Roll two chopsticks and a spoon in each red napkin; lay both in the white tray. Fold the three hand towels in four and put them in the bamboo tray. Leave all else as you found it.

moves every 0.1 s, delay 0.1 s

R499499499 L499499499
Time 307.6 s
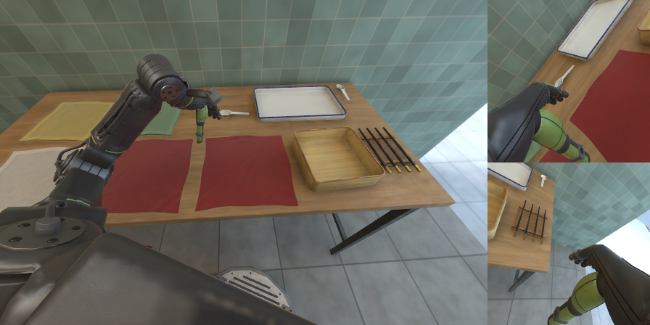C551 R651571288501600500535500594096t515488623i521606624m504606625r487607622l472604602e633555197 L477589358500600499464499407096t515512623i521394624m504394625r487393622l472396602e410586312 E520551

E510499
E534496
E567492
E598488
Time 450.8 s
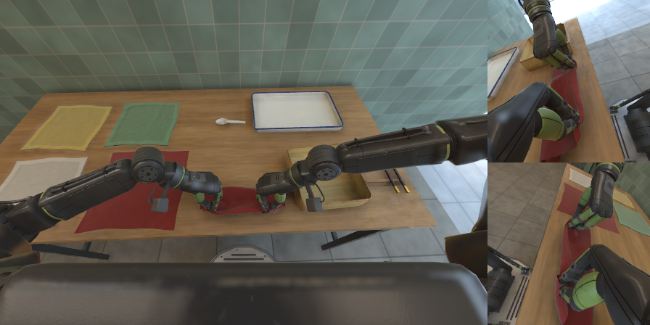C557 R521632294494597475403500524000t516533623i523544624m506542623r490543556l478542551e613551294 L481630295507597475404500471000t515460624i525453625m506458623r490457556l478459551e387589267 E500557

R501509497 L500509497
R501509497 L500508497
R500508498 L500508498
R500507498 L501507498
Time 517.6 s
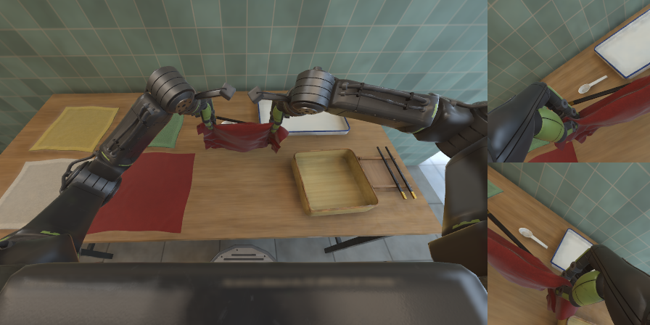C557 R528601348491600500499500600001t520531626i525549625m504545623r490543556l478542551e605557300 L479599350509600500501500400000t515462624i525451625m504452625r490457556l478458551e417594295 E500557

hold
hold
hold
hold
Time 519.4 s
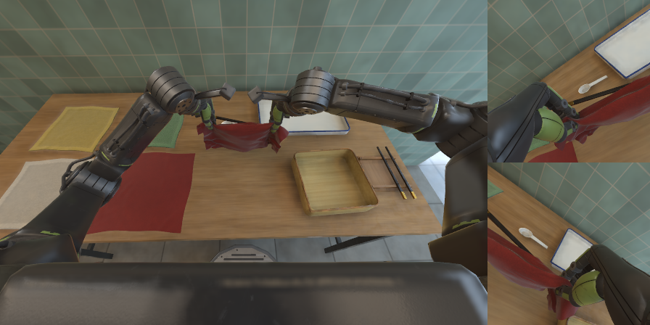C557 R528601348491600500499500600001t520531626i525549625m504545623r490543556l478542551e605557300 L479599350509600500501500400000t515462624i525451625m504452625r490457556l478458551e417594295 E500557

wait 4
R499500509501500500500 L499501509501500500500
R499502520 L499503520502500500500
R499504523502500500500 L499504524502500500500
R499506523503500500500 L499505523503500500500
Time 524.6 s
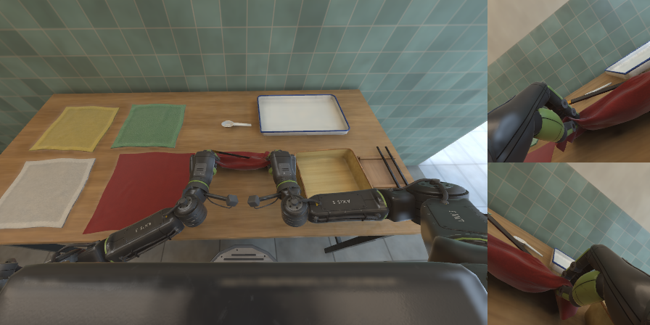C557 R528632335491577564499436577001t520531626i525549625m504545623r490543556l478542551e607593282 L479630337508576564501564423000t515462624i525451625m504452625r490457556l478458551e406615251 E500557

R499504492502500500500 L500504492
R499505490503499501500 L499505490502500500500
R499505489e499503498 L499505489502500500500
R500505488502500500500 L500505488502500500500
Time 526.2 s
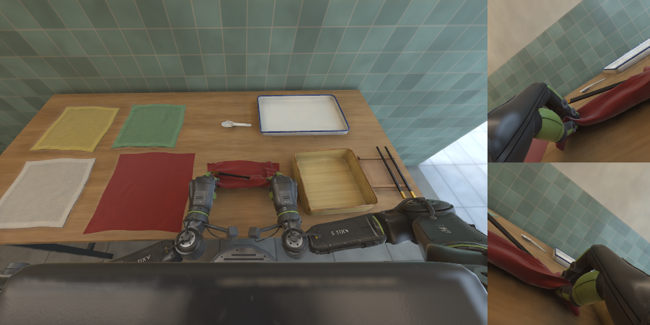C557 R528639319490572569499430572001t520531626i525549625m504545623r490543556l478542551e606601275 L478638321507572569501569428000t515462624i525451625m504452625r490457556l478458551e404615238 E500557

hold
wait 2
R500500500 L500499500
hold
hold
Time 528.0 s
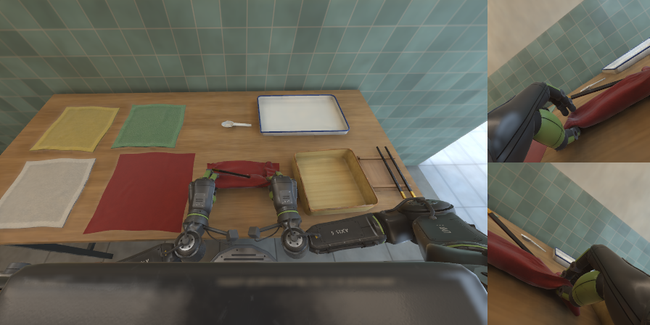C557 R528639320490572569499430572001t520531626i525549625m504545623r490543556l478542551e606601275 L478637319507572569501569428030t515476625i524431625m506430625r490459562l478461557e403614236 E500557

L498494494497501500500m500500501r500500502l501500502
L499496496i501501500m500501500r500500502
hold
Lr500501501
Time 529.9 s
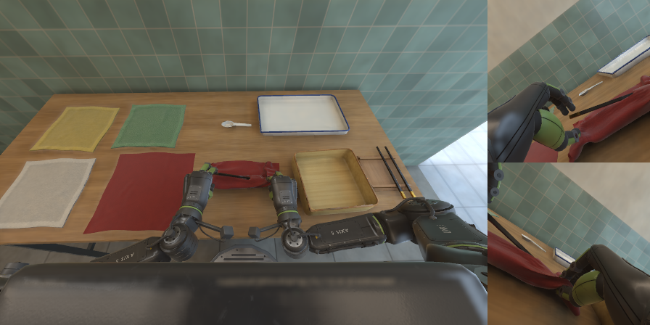C557 R528639320490572569499430572002t520531626i525549625m503545623r490543556l478542551e606601275 L479628318510578561495562422030t515476624i524431625m506430625r490460566l479461559e400612240 E500557

L501495504
hold
hold
L500499499
hold
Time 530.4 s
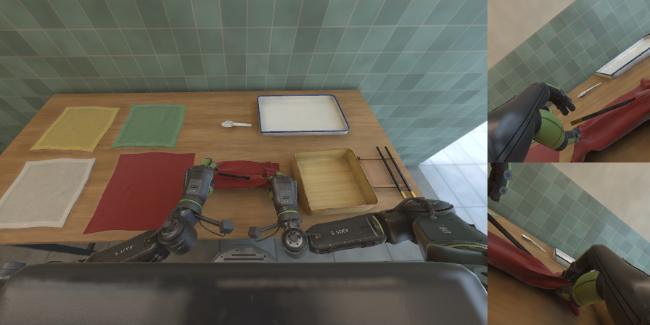C557 R528639320490572569499430572002t519531626i525549625m503545623r490543556l478542551e606601275 L479626320511579560493561421030t515476624i524431625m506430625r490460566l479461559e401612242 E500557

hold
Rt498527491i495488495
Rt498524492i496490496m502496498
Rt497521493
Rt497520494i497491497m501497499
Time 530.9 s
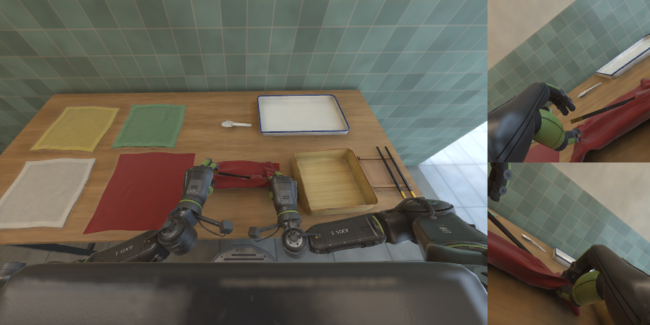C557 R528639319490572569499430572002t519531626i524549625m505546624r490543556l478542551e606601275 L479626320511579560493561421030t515476624i524431625m506430625r490460566l479461559e401612242 E500557

Rt497519495i497492497
Rt497518495
Rt497517495i498492497m500497498
hold
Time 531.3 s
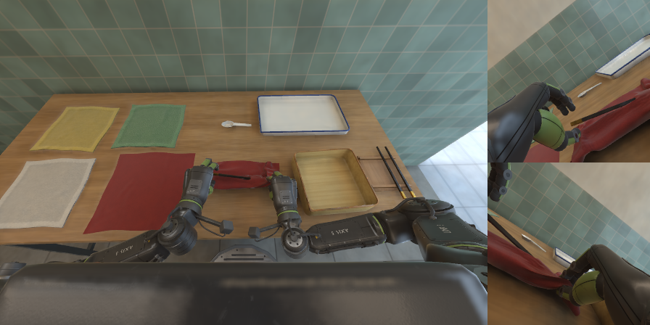C557 R528639319490572569499430572002t519531626i524550626m505547624r490543556l478542551e606601275 L479626320511579560493561421030t515476624i524431625m506430625r490460566l479461559e401612242 E500557

Rt497516495
Rm500497499
hold
hold
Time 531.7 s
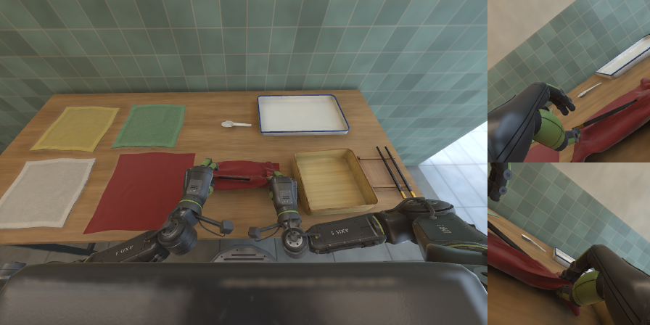C557 R528639319490572569499430572003t519531626i525550626m506548625r490543556l478542551e606601275 L479626320511579560493561421030t515476624i524431625m506430625r490460566l479461559e401612242 E500557

hold
hold
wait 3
L502502501e499500504
L503506503499501500500
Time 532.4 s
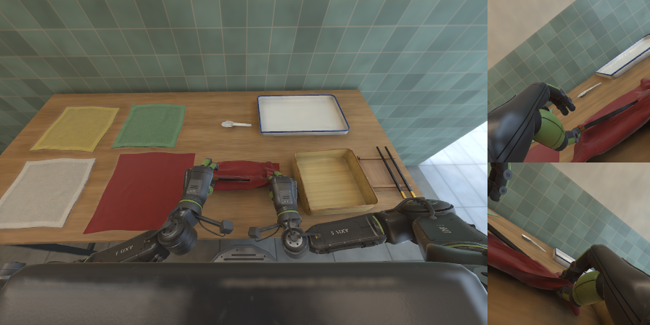C557 R528639319490572569499430572003t518531626i525549625m506548625r490543556l478542551e606601275 L479626320511579560493561421030t515476624i524431625m506430625r490460566l479461559e401612242 E500557

L503508504499502500500
L503507504
L503506504500501500500
L503506503500501500500
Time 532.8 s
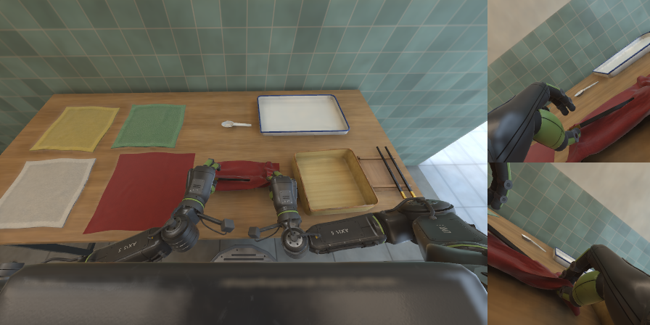C557 R528639319490572569499430572003t518531626i525549625m506548625r490543556l478542551e606601275 L480629321512580559491560420030t515476624i524431625m506430625r490460566l479461559e401612244 E500557

L502504501
L501501500
hold
hold
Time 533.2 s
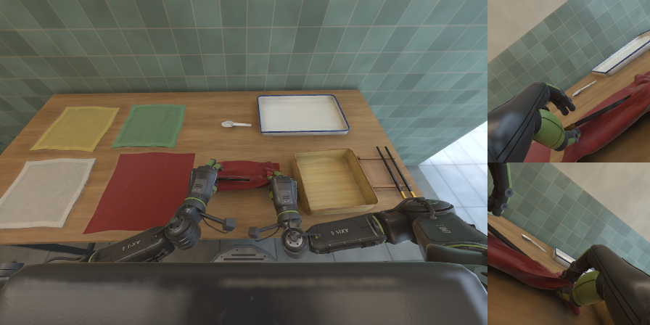C557 R528639319490572569499430572003t518531626i525549625m506548625r490543556l478542551e606601275 L481631322512580559491560420030t515476624i524431625m506430625r490460566l479461559e401613244 E500557

Lt500495500i500504500m500505500
hold
Ri497493497 Lt500495500i500504500m500505500
Lt500496500i500504500m500505500
Lt500496500i500504500m500505500
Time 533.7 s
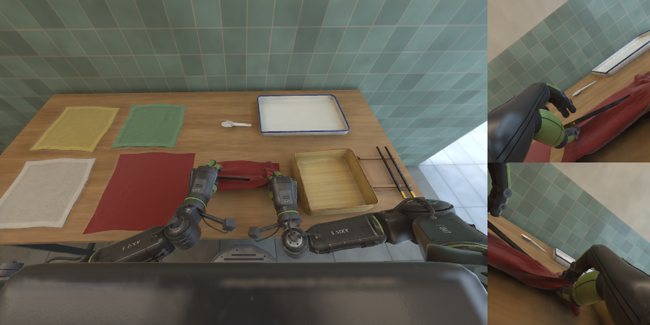C557 R528639319490572569499430572003t518530626i524549625m506548625r490543556l478542551e606601275 L481631322512580559491560420020t515471624i524436625m506436625r490460566l479461559e401613244 E500557

Lt500496500i500504500m500505500
Lt500495500i500505500m500505500
Lt500495500i500505500m500505500
Lt500495500i499505500m500505500
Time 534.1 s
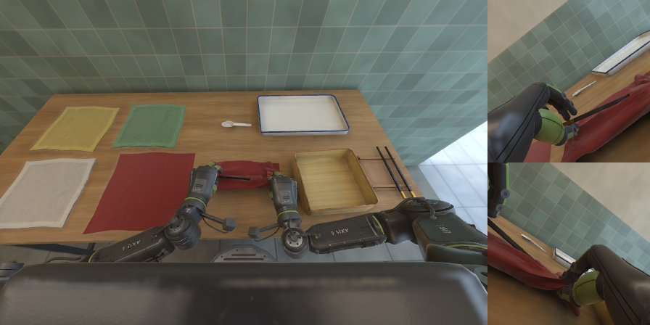C557 R528639320490572569499430572003t518530626i524548625m506547625r490543556l478542551e606601275 L481631322512580559491560420010t515466625i524441625m506443625r490460566l479461559e401613244 E500557

Lt500499500i499505500m500505500
Li500505500m500500499
Lt500496499i500503500m500502499
Lt501488497i499502499m500504498r500500499l500500499
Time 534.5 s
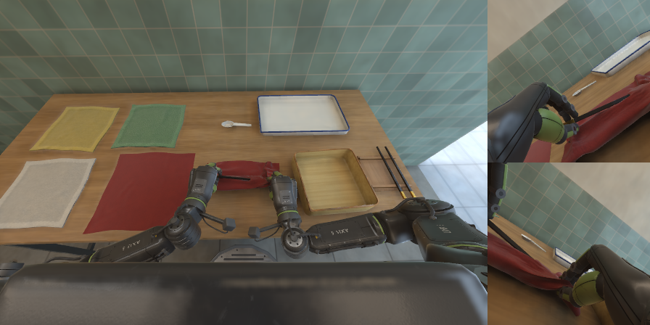C557 R528639319490572569499430572003t518530626i524548625m506547625r490543556l478542551e606601275 L481631322512580559491560420006t515466625i524447626m506445625r490460566l479461559e401613244 E500557

Lt502482494i498504497m499507497r500500497l500500497
Lt502480493i498507496m499509496l501500497
Lr500500497
Li499508497r500500497l501499498
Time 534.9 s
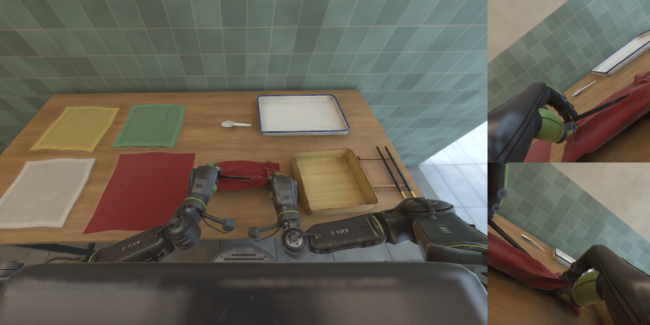C557 R528639319490572569499430572003t518530626i524549625m506547625r490543556l478542551e606601275 L481631322512580559491560420003t515463625i523446625m506445625r490460563l479461557e401613244 E500557

Ll500500498
Lr500500497l500500498
Ll500500498
Lr500499497l500499498
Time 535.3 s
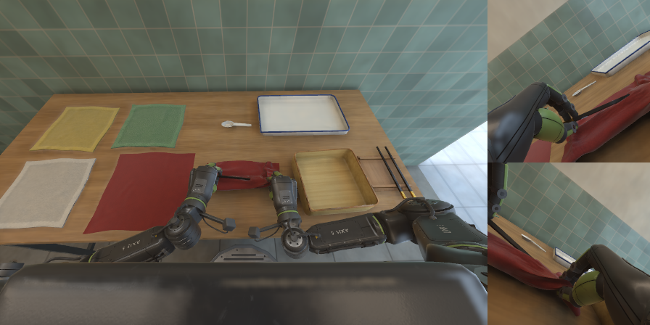C557 R528639319490572569499431572003t518530626i524549625m506547625r490543556l478542551e606601275 L481631322512580559491560420003t515463625i524446625m506445626r490460560l479461554e401613244 E500557

hold
hold
Lr499499499l500499499
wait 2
Rt498516496 Lr500499499l500499499
Rt498515496i499495498m500498499
Rt498514496r500500501l501499501
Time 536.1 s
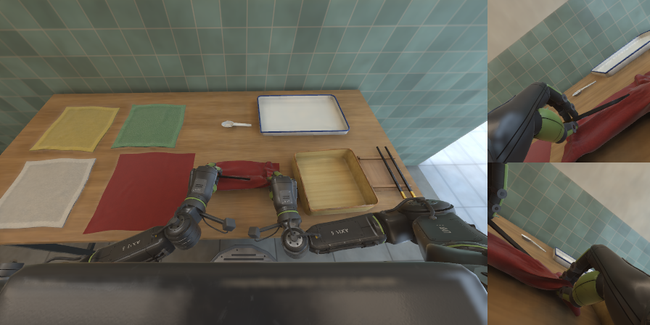C557 R528639319490572569499431572003t518530626i524549625m506547625r490543556l478542551e606601275 L481631322512580559491560420003t515463625i524446625m506445626r490458557l478458551e401613244 E500557

Rr500500502
Rt498513497l501499502
Ri498496499m500499500r500499502
Lt503479492i497509497m499511495r500499500
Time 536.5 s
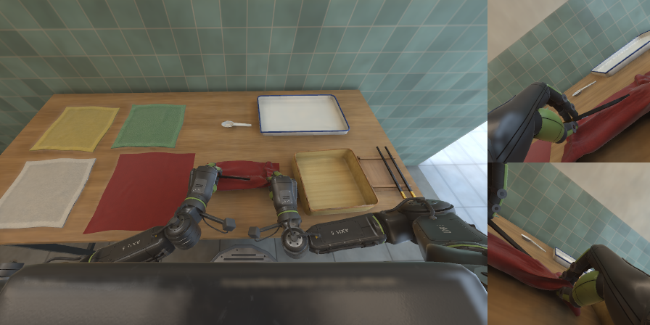C557 R528639320490572569499430572003t518529626i524548625m506547624r490542558l479541552e606601275 L481631322512580559491560420003t515464625i524446625m506445626r490458556l478458551e401613244 E500557

Rl500500501 Lt504472488i497512495m499514493
Rr500500501 Lt504472487i497513494
L499499499t504471487m498514492
Rl501500501 L497498499
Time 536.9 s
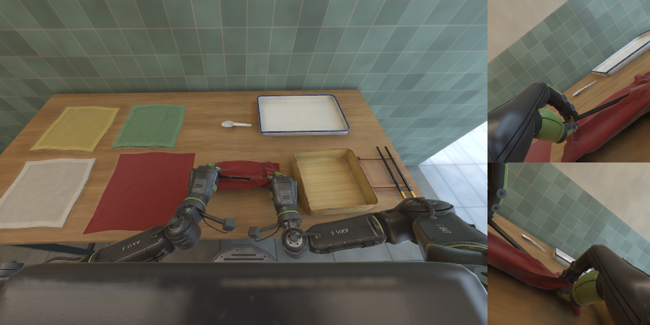C557 R528639319490572569499431572004t518530626i524550626m506548625r490542559l478541554e606601275 L481631322512580559491560420002t515463624i524447625m508446626r490457556l478458551e401613244 E500557

L495498500i496514494
Rt497511497 L494499500500500500500
L492499500
L490498500t503473488m504514492
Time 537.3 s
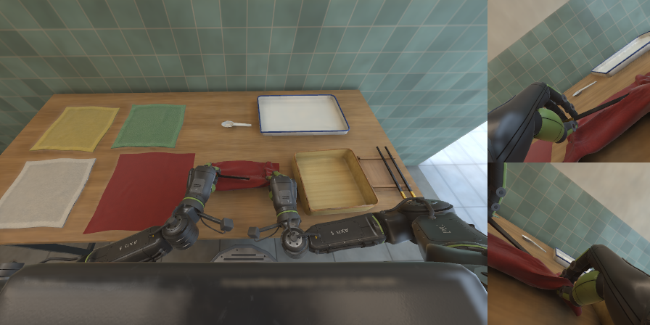C557 R528639319490572569499430572004t518531626i525551626m506549626r490542560l479541554e606601275 L480630322513580559491560420001t515462624i523445625m501447625r490457556l478458551e400612244 E500557

L489497500
L487497500
L488497500t500473488i497516493m499513493
L489497500
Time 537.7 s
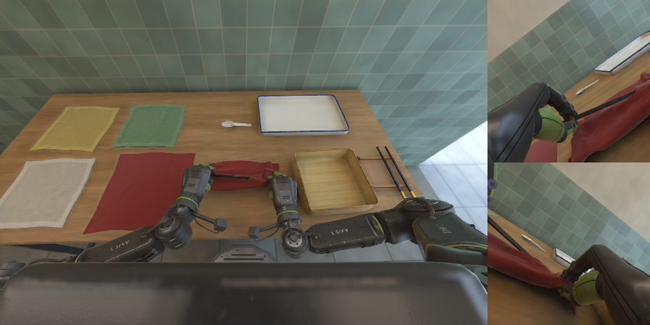C557 R528639320490572569499430572000t516535625i524550626m506548626r490542560l479541554e606601275 L476629322513580559491560420001t517462624i523445625m507447625r490457556l478458551e396609243 E500557

hold
Lt501476490i499514494m496510494r500500499
Lt500481493i500511496m497508496
L500500499m498509495
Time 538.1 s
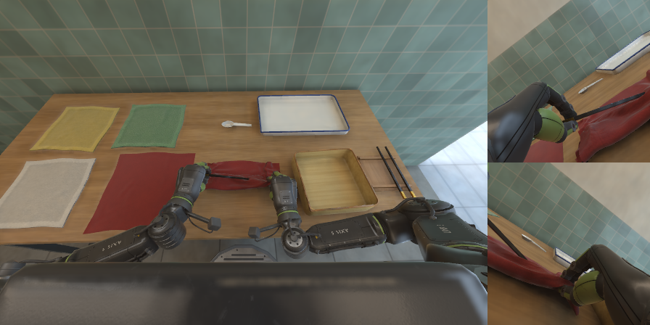C557 R528639319490572569499430572000t516535625i524549625m506549626r490542560l479541554e606601275 L473629322513580559491560420001t515462624i522445625m508447626r490457556l478458551e394606242 E500557

Lm499509495
Lt501480492i497512495
L499498500t501479491m498510494
L494497500t501478491i497513494m499511494
